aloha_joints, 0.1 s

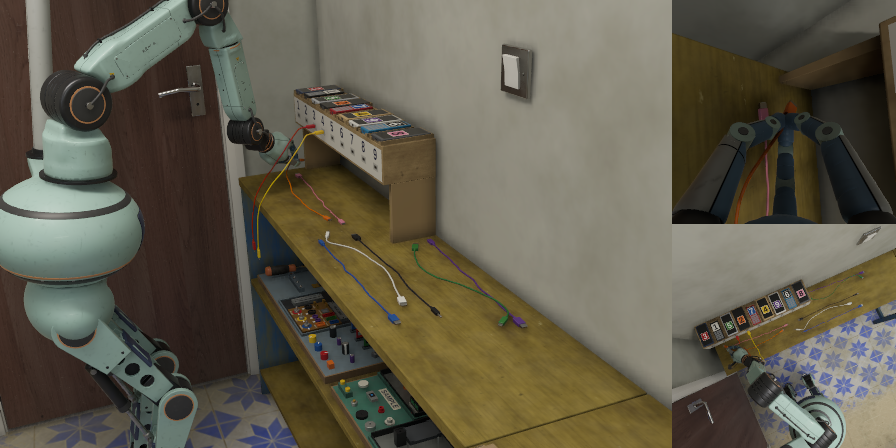R joints -16 50 112 -20 -46 61, 563 247 821, 69 47 -55, 72 -55 42, 0, tips 0 -5 148, 5 4 147, -7 6 147. Torso joints 277. Base. Camera -199 -1724 1460, 38 85 -37, 90 -43 -5
[-0.287, 0.869, 1.961, -0.342, -0.803, 1.068, 0.00, 0.000, -0.005, 0.148, 0.005, 0.004, 0.147, -0.007, 0.006, 0.147, 0.277, 0.000, 0.000, 0.000]

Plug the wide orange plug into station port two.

[-0.285, 0.863, 1.974, -0.342, -0.810, 1.066, 0.00, 0.000, 0.003, 0.143, -0.003, -0.002, 0.142, 0.000, 0.001, 0.142, 0.277, 0.000, 0.000, 0.000]
